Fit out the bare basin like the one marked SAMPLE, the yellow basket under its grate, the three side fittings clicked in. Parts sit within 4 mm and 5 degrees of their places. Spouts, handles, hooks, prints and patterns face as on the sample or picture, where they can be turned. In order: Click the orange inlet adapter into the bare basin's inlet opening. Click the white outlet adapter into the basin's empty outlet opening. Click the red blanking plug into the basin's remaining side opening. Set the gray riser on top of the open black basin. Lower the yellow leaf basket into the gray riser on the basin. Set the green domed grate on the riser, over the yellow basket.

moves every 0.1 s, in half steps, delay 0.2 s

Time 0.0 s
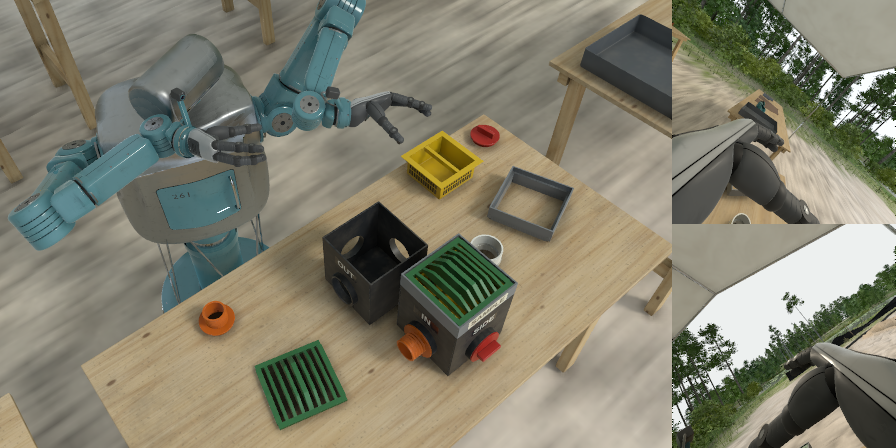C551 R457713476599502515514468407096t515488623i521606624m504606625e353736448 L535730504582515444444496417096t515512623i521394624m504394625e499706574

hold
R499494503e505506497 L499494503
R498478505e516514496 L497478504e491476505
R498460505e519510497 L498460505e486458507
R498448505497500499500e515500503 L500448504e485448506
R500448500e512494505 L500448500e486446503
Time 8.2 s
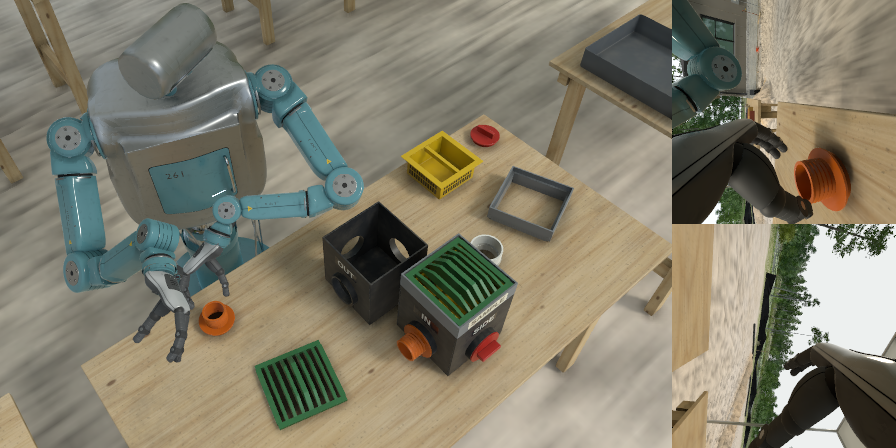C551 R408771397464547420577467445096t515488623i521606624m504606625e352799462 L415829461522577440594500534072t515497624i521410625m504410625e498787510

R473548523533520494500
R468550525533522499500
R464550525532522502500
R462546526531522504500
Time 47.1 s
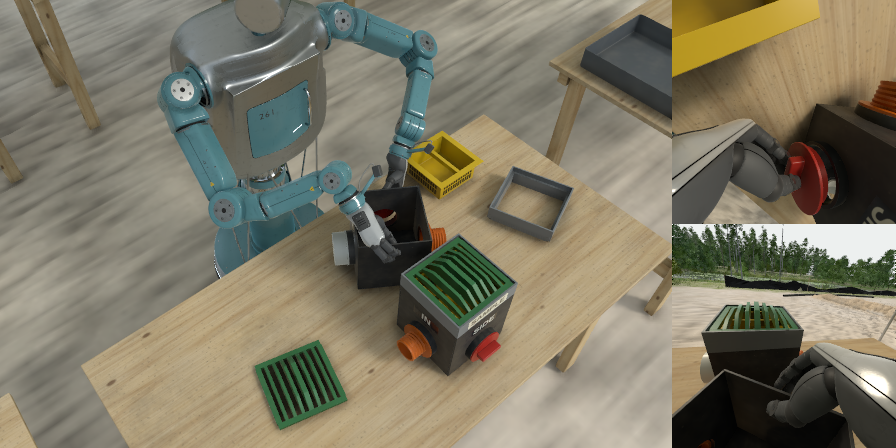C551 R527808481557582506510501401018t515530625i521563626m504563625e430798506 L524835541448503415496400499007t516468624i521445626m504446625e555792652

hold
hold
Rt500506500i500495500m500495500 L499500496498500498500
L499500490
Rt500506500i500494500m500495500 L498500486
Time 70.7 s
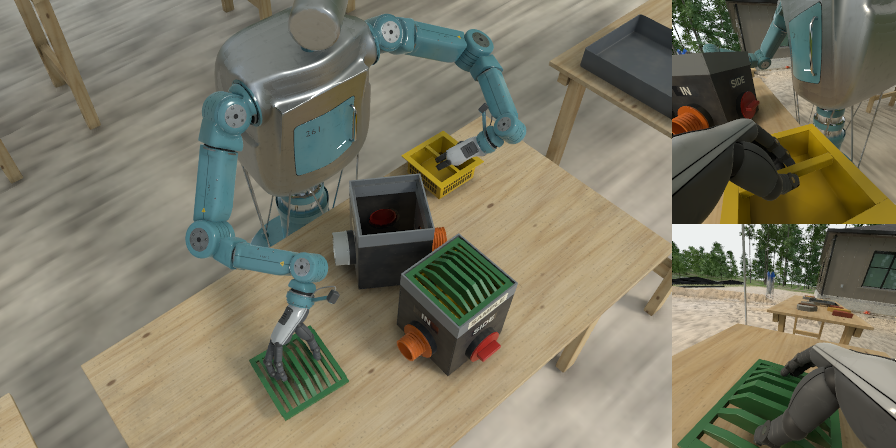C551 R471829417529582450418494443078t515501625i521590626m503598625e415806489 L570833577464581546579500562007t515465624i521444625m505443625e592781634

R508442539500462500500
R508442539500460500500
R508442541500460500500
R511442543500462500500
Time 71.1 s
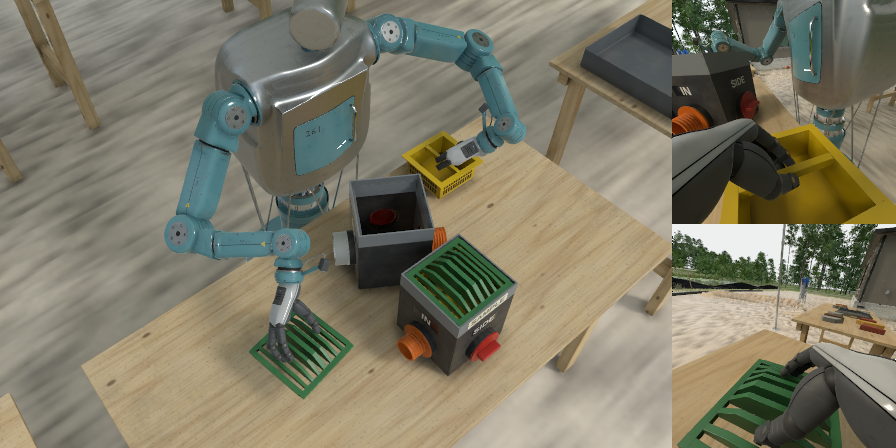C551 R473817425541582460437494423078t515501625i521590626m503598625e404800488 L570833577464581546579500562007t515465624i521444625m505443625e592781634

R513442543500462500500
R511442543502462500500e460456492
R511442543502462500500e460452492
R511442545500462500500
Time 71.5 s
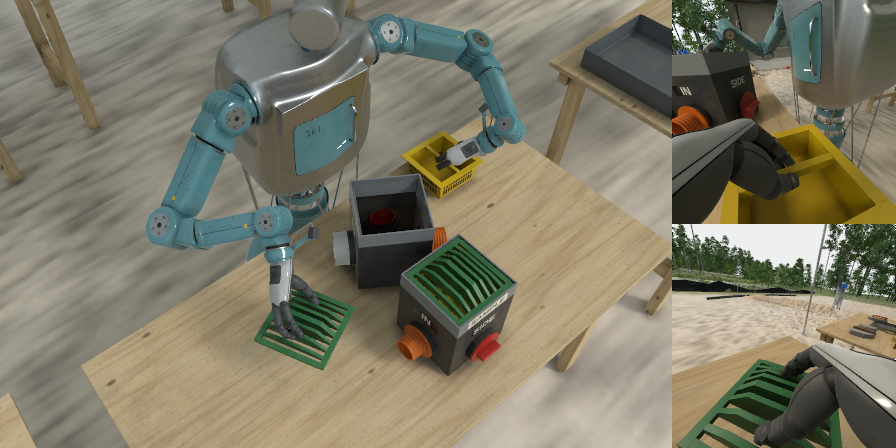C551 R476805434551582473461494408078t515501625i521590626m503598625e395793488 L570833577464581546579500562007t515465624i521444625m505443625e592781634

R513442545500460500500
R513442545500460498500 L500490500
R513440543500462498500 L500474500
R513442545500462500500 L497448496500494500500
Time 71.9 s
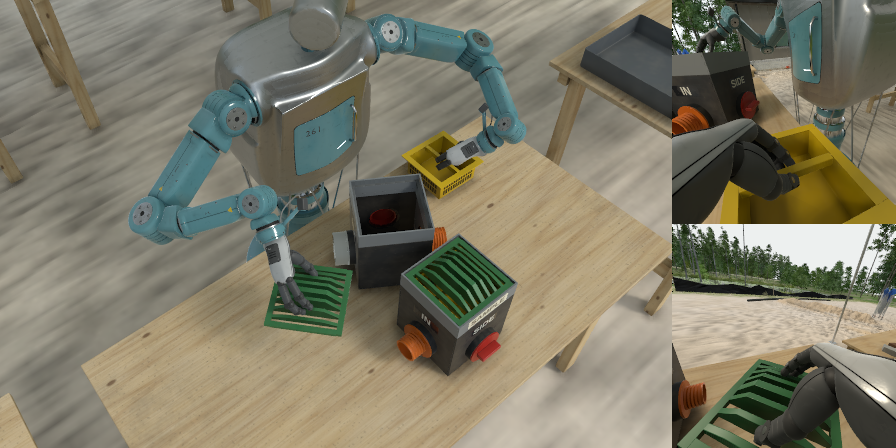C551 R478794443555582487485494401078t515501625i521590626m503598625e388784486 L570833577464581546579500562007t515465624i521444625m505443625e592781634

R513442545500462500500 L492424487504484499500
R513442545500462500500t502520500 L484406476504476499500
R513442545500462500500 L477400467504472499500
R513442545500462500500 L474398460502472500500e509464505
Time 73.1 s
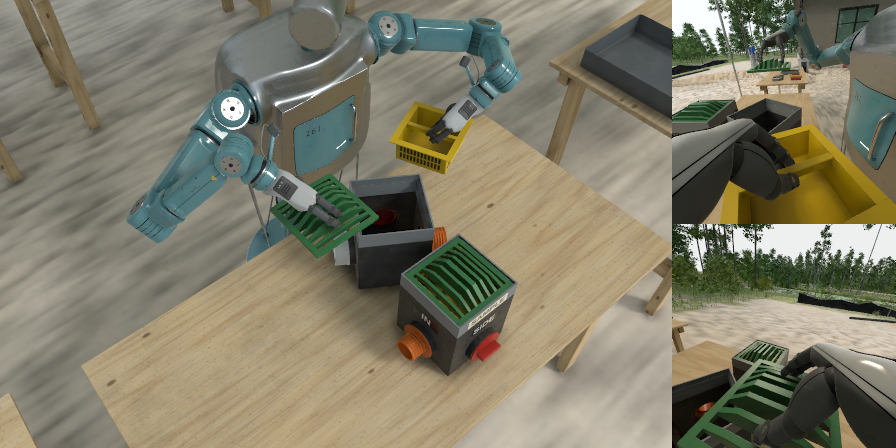C551 R487757474546582535567495426078t516501625i521590626m503598625e395769476 L555784555448581526543499590007t515465624i521444625m505443626e597768631

R514448538500464500500 L453444418494472503500
R511456531500472500500 L450454413494470503500e504482422
R507468521500480498500 L449464409496470503500e499478417
R504482514500488498500 L449476405498472502500e492480408
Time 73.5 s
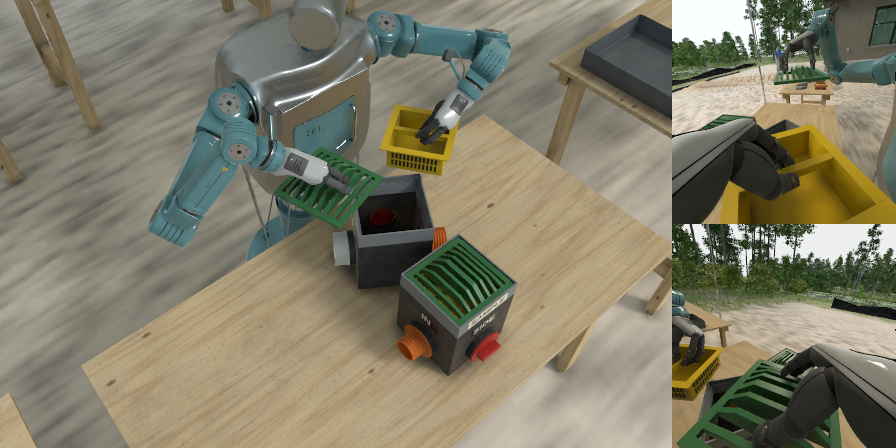C551 R490746484534582546584495447078t516501625i521590626m503598625e408765469 L546770538443581512524503597007t515465624i521444625m505443626e599767616

R501492506t500520500 L448488401500472502500e486484407
L449504405502474500500e480488410
L454520414504476499500e475494419
L466532435506480499500e479502441
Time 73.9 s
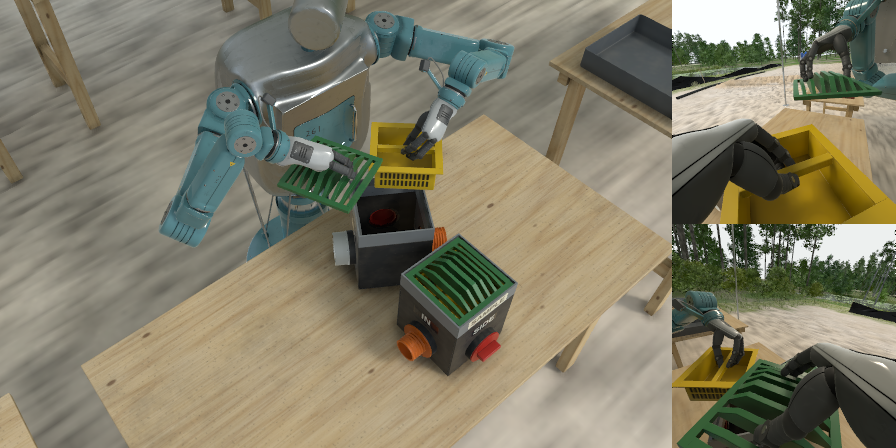C551 R491742487529582549589495455078t516501625i521590626m503598625e414763468 L535765518441580500504504600007t515465624i521444625m505443626e597762598

L482536460504486499500e485508468
L493530483
hold
hold
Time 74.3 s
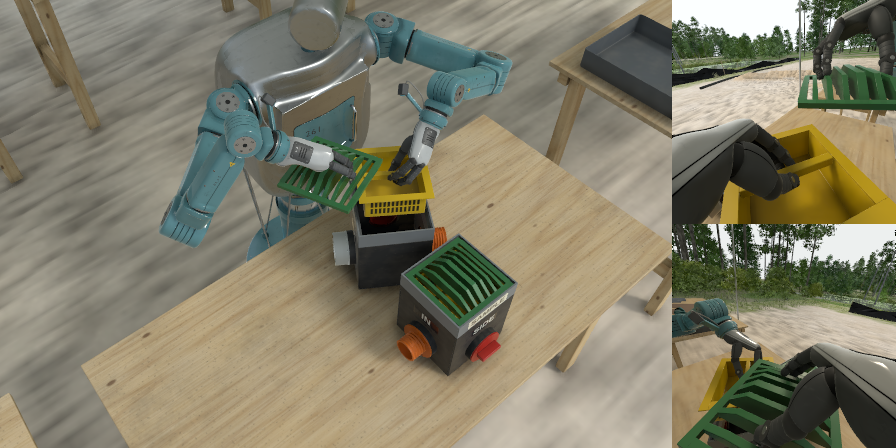C551 R491742487530582549589495455078t515501625i521590626m503598625e414763468 L527770504441581494491500600007t515465624i521444625m505443626e593762585

L502500500
L502500500502498500500
hold
L500498500500500500500
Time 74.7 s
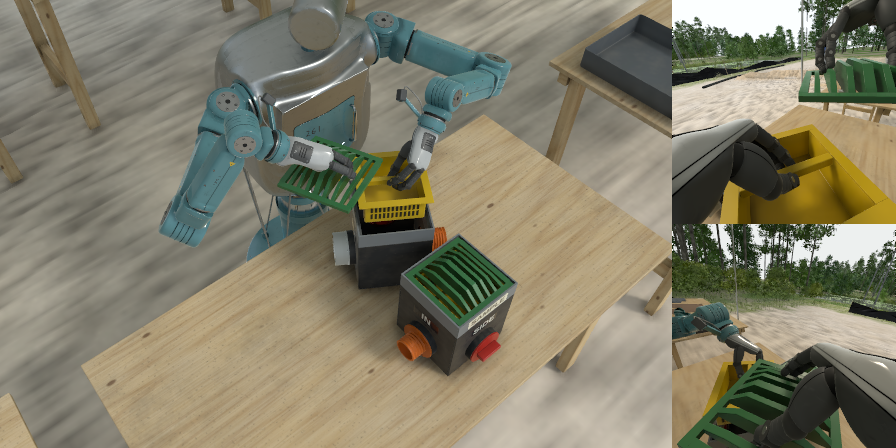C551 R491742487530582549589494455078t515501625i521590626m503598625e413763468 L527772503441581494490500600007t515465624i521444625m505443626e593763584

hold
hold
Lt504481493
Li499510496
Lt503481493
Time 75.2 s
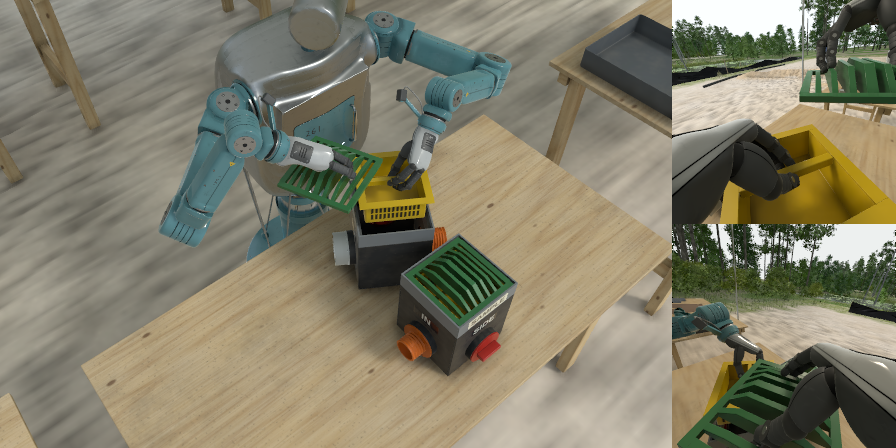C551 R491742487530582549589494455078t515501625i521590626m503598625e413763468 L527772503442581494490500599007t515465624i521444625m505443626e593763584

hold
Lt501481493i500511496
hold
hold
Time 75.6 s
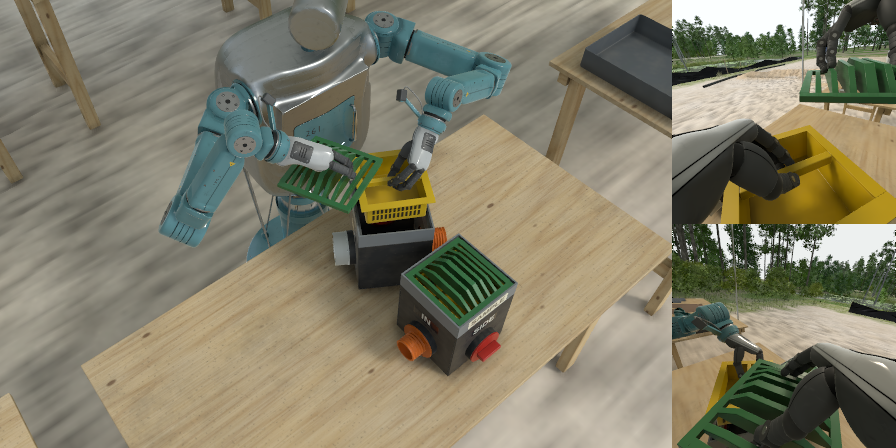C551 R491742487530582549589494455078t515501625i521590626m503598625e413763468 L527772503442581494490500599007t516465624i521443625m505443625e593763584

hold
hold
L500516502498500498500
L501536504493498497500
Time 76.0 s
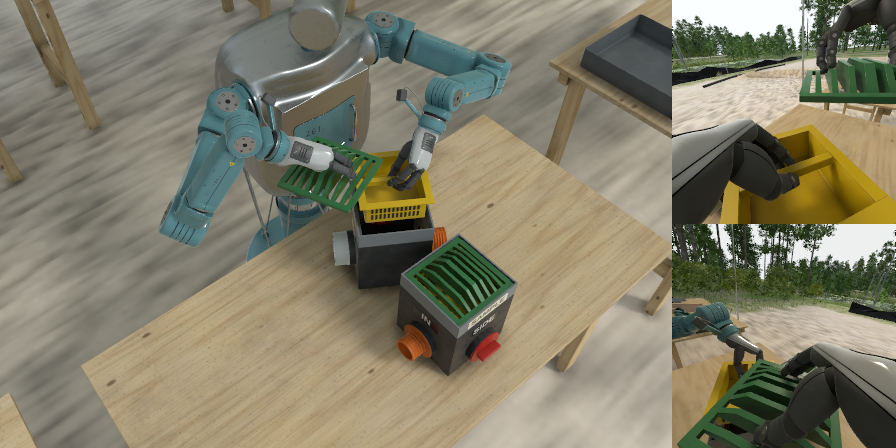C551 R491742487530582549589494455078t515501625i521590626m503598625e413763468 L527772503442581494490500599007t516465624i522443625m505443626e593763584

L501556504
L500564502500500498500
L500568500504500497500
L500564498503500495500
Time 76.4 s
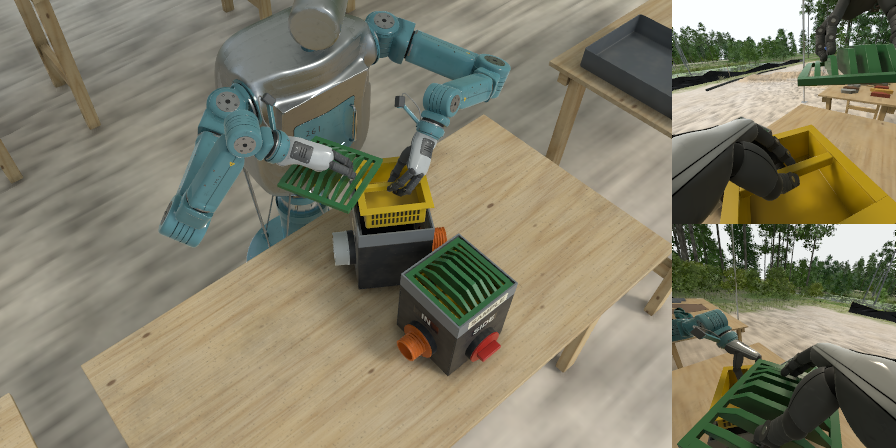C551 R491742487530582549589494455078t515501625i521590626m503598625e413763468 L527779503443581491489503599007t516465624i522443626m505443626e593767587

L500554500
L500538500
L498524500
L498518498
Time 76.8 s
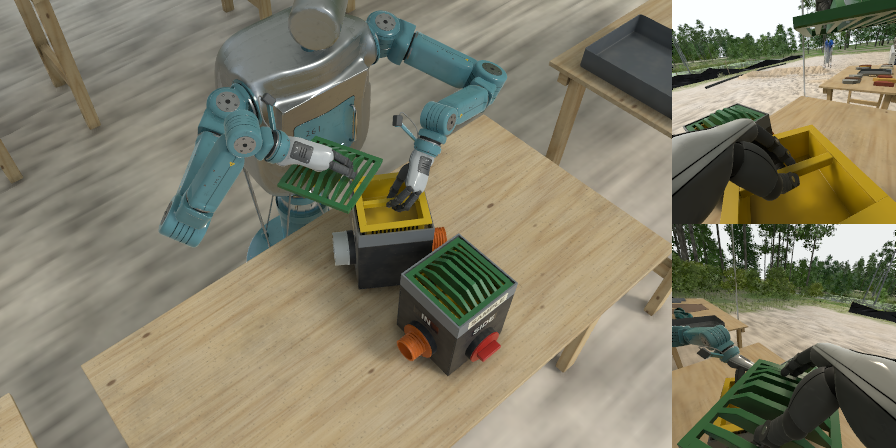C551 R491742487530582549589494455078t515501625i521590626m503598625e413763468 L527792503445583493489501599007t516465624i522443626m505443626e592774588

L498512498
L500510498498500502500
L502510502497500505500
L503510506495500505500
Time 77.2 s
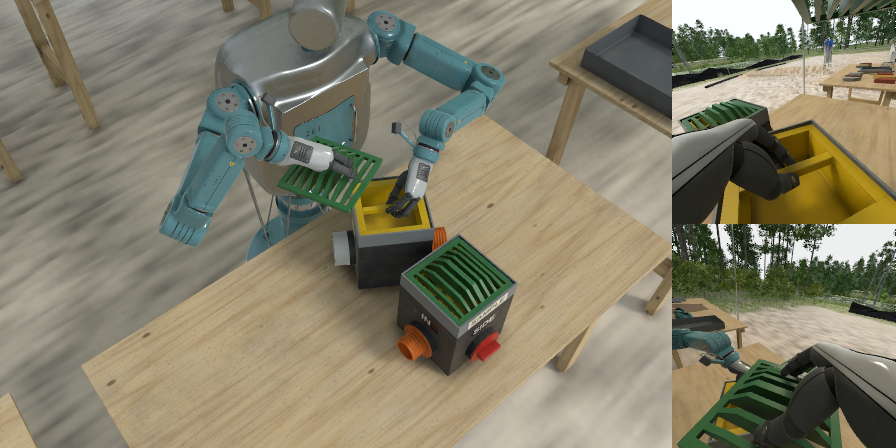C551 R491742487530582549589494455078t515501625i521590626m503598625e413763468 L527797503445583493489501599007t516465624i522443626m505443626e591776589

L503506504
hold
hold
hold
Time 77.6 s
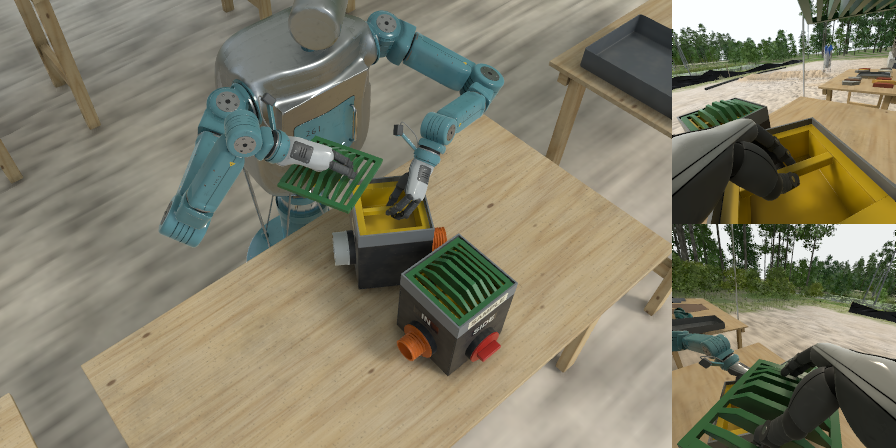C551 R491741487530582549589494455078t515501625i521590626m503598625e413763468 L527799503442581491489504599007t516465624i522443625m505443626e592779592

L500500500500500498500t501490497i499506498m500504498
Rt499520500i499492500m502487501 Lt500501500i500501500m500501500
Li500499500m500499500
L500498502500500502500t500501500i500498500m500498500
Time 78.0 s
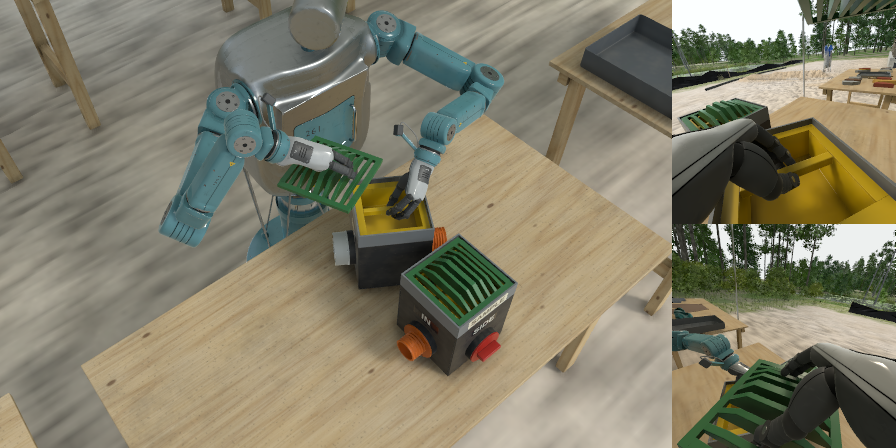C551 R491742487530582549589494455078t515501625i521590626m503598625e413763468 L527799503443582490489504599008t516465624i522443626m505443626e592778591

L504486501t500501500i500498500m500497500e506486501
L509470503t500502500i500497500m500497500
L515452504t500507500i500493500m500493500
R502500500 L521442507t500506500
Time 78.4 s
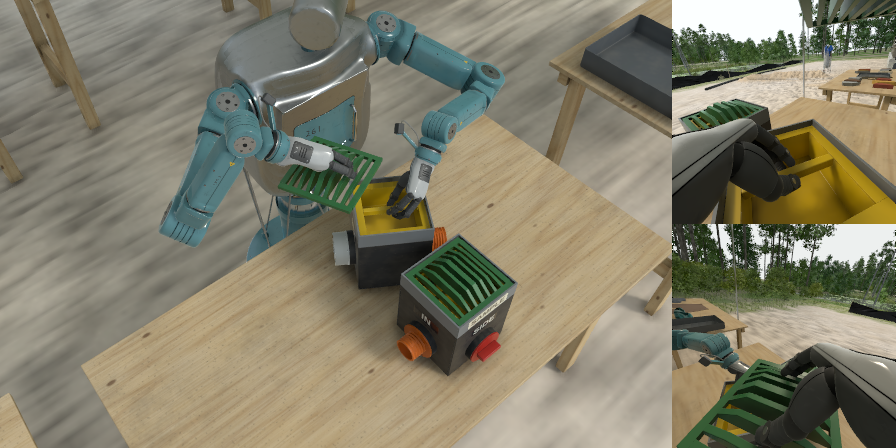C551 R491742487530582549589494455078t514501625i521590626m504599626e413763468 L528797503442581490489504599012t516468624i522441626m505440626e592777592

R511508504500496500500t502520500 L537436519t500503500
R522520509500490500500 L554436532i499498500
R537532517502482500500 L566446546m499500499
R552542522502476500500 L573458555
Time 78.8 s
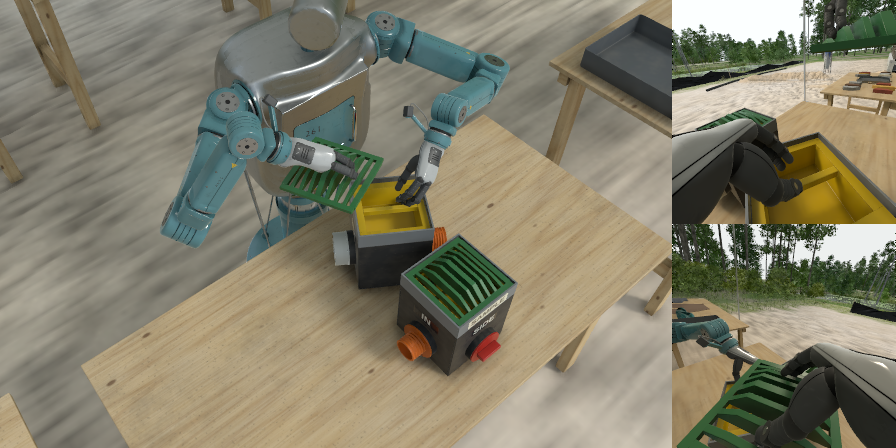C551 R493743488529582550590495457078t514501625i521590626m504599626e414764468 L534785506442581490489504599024t516473624i522434626m505434626e595771593

R567550528502470500500 L576466559
R574554531500468498500 L576470559
R576556535500466498500 L569472554
R576558535502466500500 L560474547
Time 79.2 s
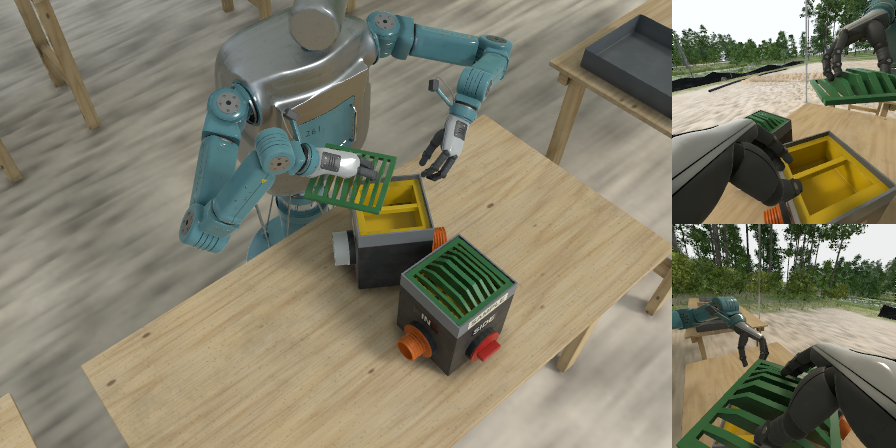C551 R502751492520581555596495472078t515501625i521590626m504598626e423770467 L547777516442581490489504599024t516473624i521433626m504434625e599766608

R574562531502468500500 L544478534
R567566528502470498500 L530486522
R552568522500476498500 L514492510
R535564517500482498500 L505498503
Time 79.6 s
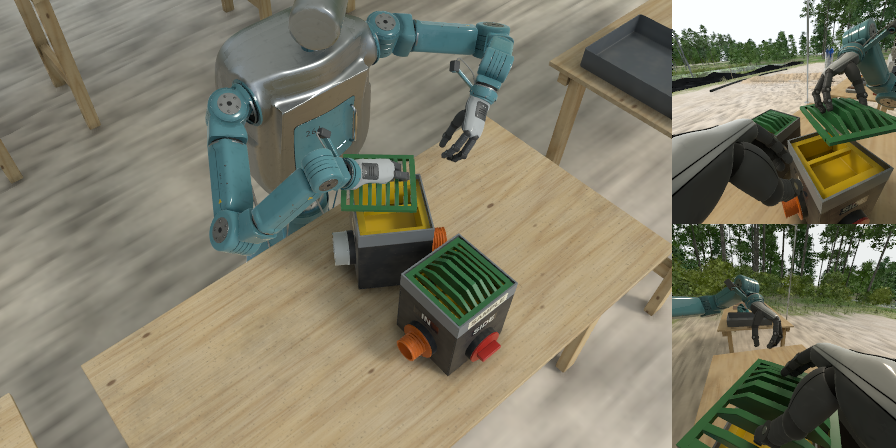C551 R517764499507581559600495496078t515501625i521590626m504598626e438777470 L560771526442581490489504599024t516473624i521433626m504434625e599763620

R520550509500488498500
R509534503
R502516500500498500500
hold
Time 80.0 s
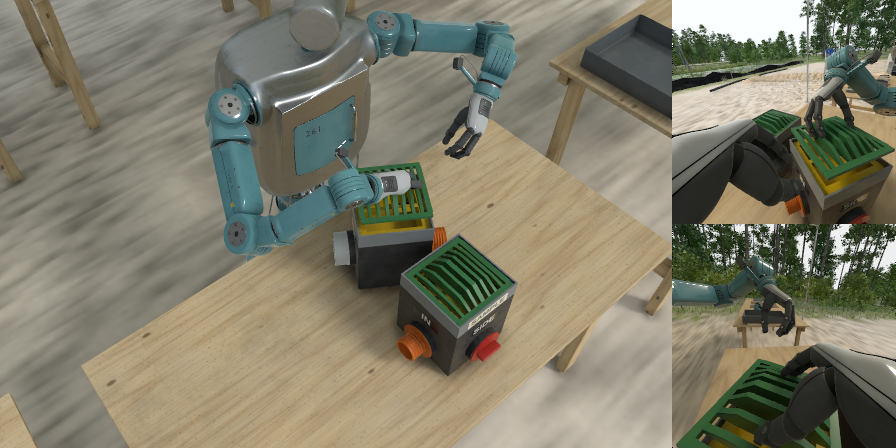C551 R526778503499580559599493511078t515501625i521590626m504598626e445784474 L562770527442581490489504599024t516473624i521433626m504434625e599763621

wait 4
R498498500
hold
hold
Rt502520500
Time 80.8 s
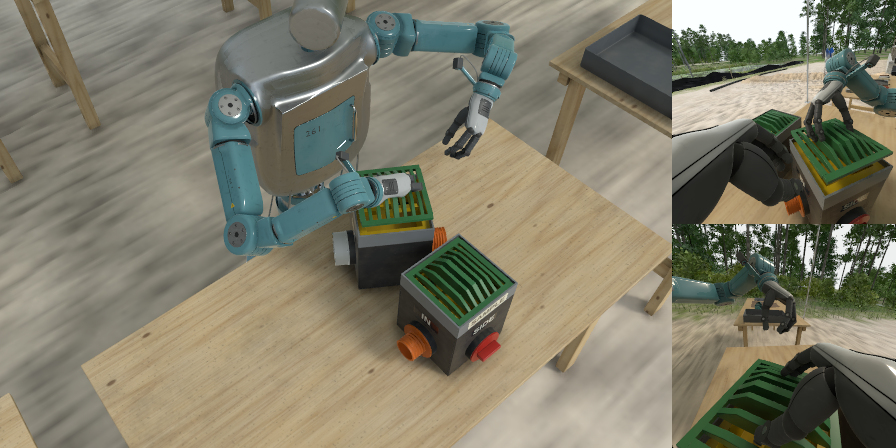C551 R526779503498580559599493511078t515501625i521590626m504598626e445785474 L562770527442581490489504599024t516473624i521433626m504434625e599763621

hold
hold
R498512500496502503500
R496526499492502503500
R498532498492502503500
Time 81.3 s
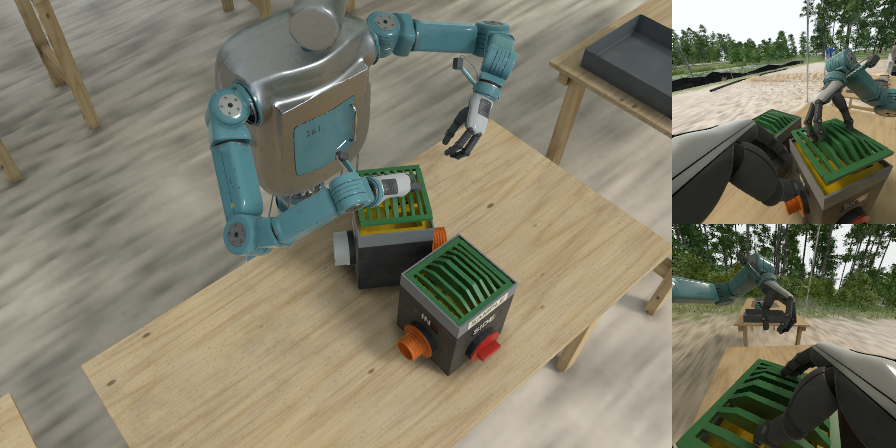C551 R525779503498580559599493511078t516501625i521590626m504598626e445785474 L562770527442581490489504599024t516473624i521433626m504434625e599763621

R500528500
R502522502498500500500
R503514504
R503510504
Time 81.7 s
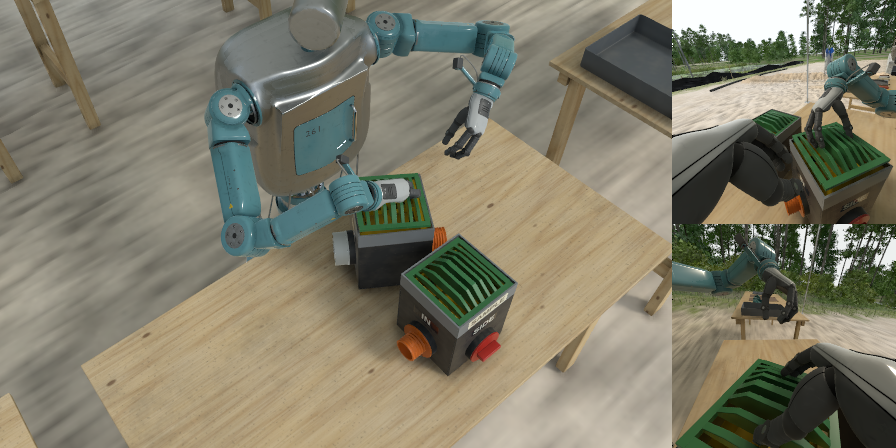C551 R525785503497583556599496510078t516501625i521590626m504598626e443787475 L562770527442581490489504599024t516473624i521433626m504434625e599763621

R502510502504500497500
R500510500505500495500
R497508496505500495500
R497504496
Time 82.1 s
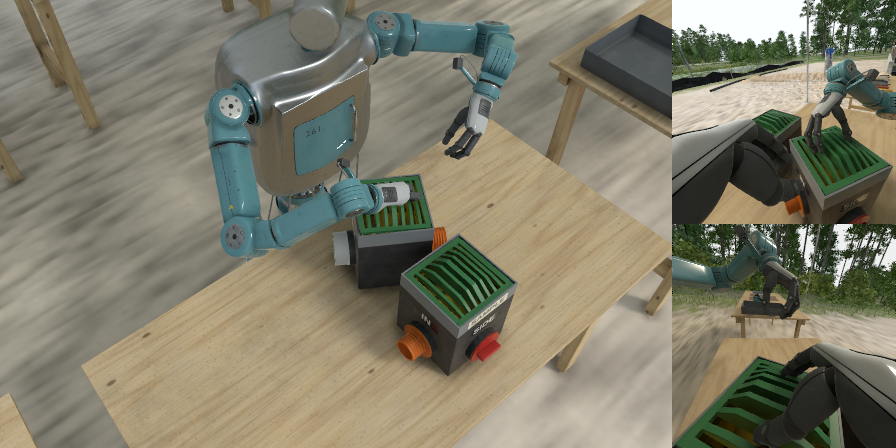C551 R526788503498583556599496511078t516501625i521590626m504598626e442789476 L562770527442581490489504599024t516473624i521433626m504434625e599763621

R498502498
hold
hold
hold
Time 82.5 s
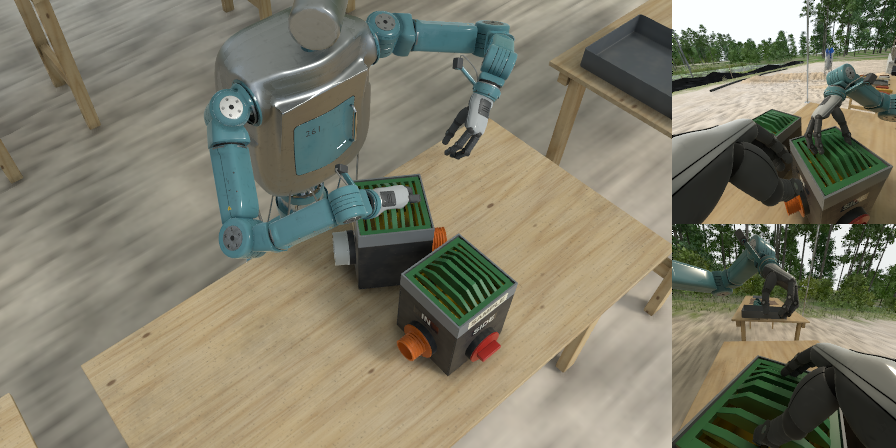C551 R525790503500581558599493510078t516501625i521590626m504598626e441791476 L562770527442581490489504599024t516473624i521433626m504434625e599763621

hold
hold
R500500500
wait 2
R500502500t500510500i500496500m500494500
R500502500502500502500t499500500i499500500m500499500
Rt500499500i500501500m500501500
R500498500498500500500t500499500i500502500m500501500
R500484498t500498500i500503500m500502500
R500466498t500498500i500504500m500503500
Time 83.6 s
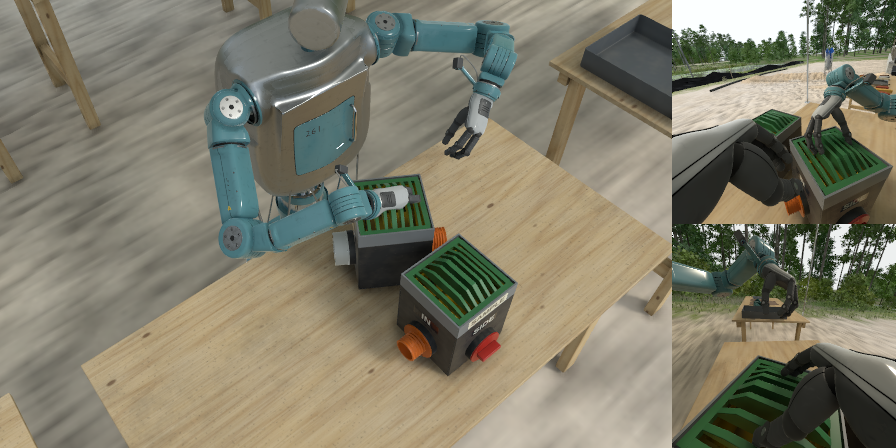C551 R525790503500581559599493510082t516499624i521591626m504600626e441791476 L562770527442581490489504599024t516473624i521433626m504434625e599763621

R496444501t500496500i500504500m500504500
R489430508t500496500i500506500m500502500
R477426522i500505500m500500499
R468428531m500498499
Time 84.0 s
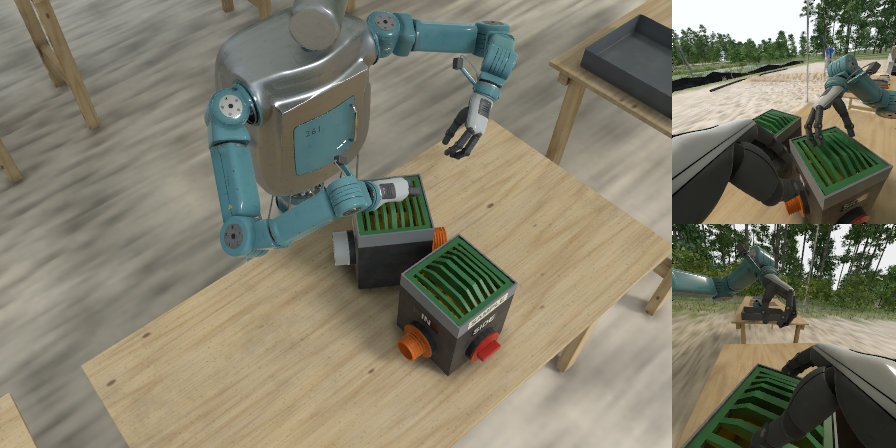C551 R525781503500581558599493510089t516496624i521596626m504604626e442787475 L562770527442581490489504599024t516473624i521433626m504434625e599763621

R472444529t499499500i500501500m500497500
R481462519
R491482509
R496494503
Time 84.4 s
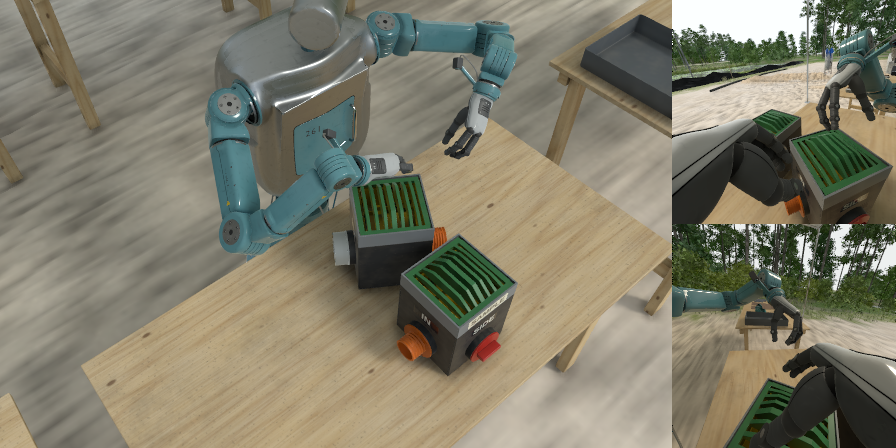C551 R519768508500582558599493510093t515493624i521600626m504601625e443781472 L562770527442581490489504599024t516473624i521433626m504434625e599763621

hold
hold
hold
hold
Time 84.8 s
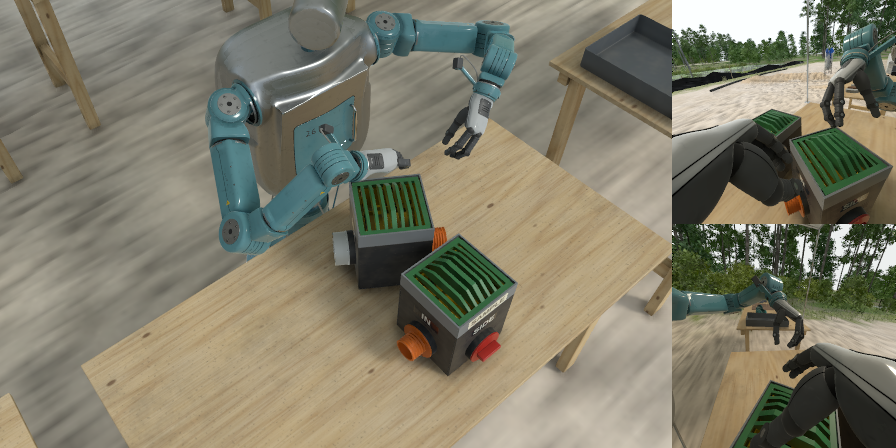C551 R518767509500581558599493510093t515493624i521601626m504600626e443780471 L562770527442581490489504599024t516473624i521433626m504434625e599763621

hold
hold
hold
hold
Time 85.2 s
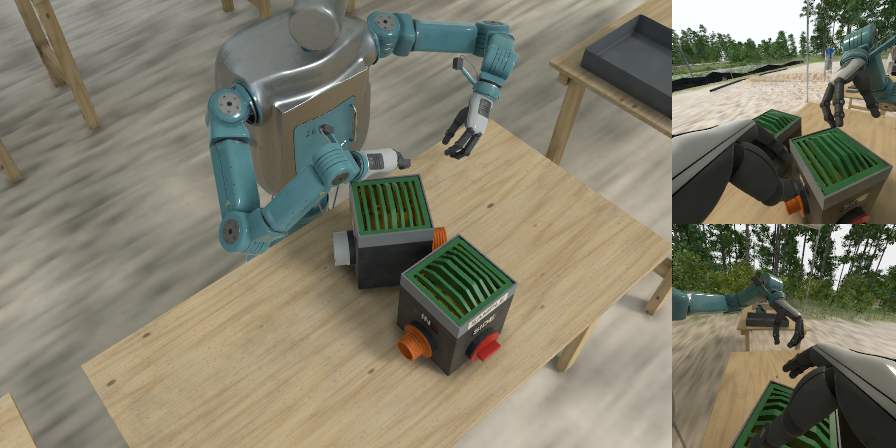C551 R518767509500581558599493510093t515493624i521601626m504600626e443780471 L562770527442581490489504599024t516473624i521433626m504434625e599763621

hold
hold
hold
hold
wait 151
done
